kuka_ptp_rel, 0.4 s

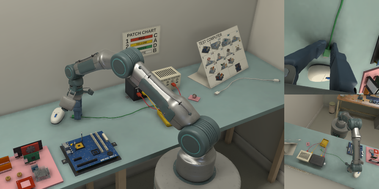R joints -34 58 65 9 64 -44, 573 402 832, -18 5 -98, -94 28 18, 17. Torso joints 137. Base. Camera -843 512 1909, 79 -25 -56, -29 -96 2

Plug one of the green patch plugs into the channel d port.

PTP_REL {A1 0.07, A2 -1.57, A3 -0.11, A4 -0.12, A5 1.63, A6 0.21}
GRIP(0.5)
